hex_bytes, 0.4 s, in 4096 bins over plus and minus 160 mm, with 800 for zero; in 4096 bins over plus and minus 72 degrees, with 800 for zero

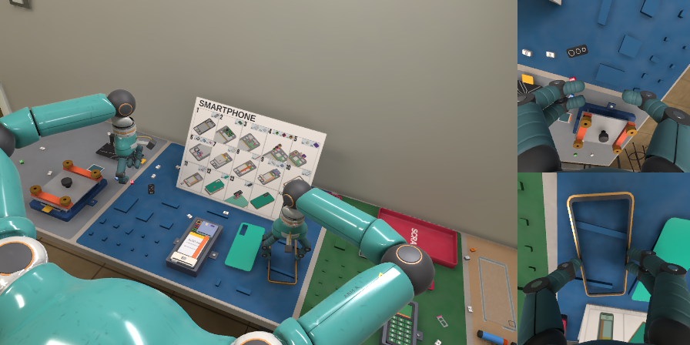R 148 853 658, -1 100 1, -100 -1 6, 65, tips 0 -41 145, 12 41 147, -12 41 147. L -310 773 857, -2 100 -4, -8 -4 -100, 47, tips 0 33 130, 12 -32 131, -12 -32 131. Base. Camera 881, 6 65 76, 100 -9 0

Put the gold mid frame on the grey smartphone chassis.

800800800800800800AE18008897EA8007927F48007927F18008008008008008009F4800800800800800800800800800800800800
